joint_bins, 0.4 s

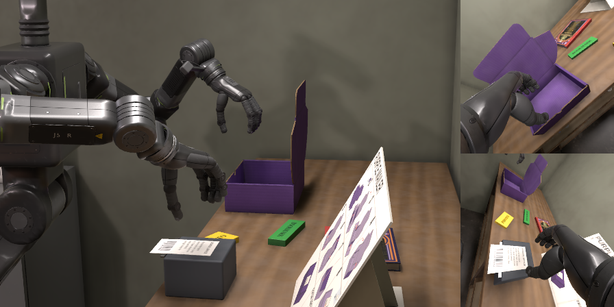R joints 54 97 -57 112 128 -47 -51, 377 -362 1018, 13 16 -98, 60 77 20, 60, tips 15 9 124, 21 84 125, 4 84 126, -12 85 122, -28 87 109. L joints 39 48 -16 126 58 -93 21, 435 238 1038, 6 -2 -100, -92 38 -7, 60, tips 15 -9 124, 21 -84 125, 4 -84 125, -12 -85 122, -28 -87 109. Torso joints 318. Base. Camera 513 -1616 1398, -5 97 -22, 100 5 -2

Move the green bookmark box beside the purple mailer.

128 128 128 128 128 128 128 161 128 128 128 128 128 128 128 128 128 128 128 128 128 128 128 152 85 80 123 88 111 159 202 128 133 128 128 122 128 128 123 128 128 122 128 128 123 126 128 128 128 128
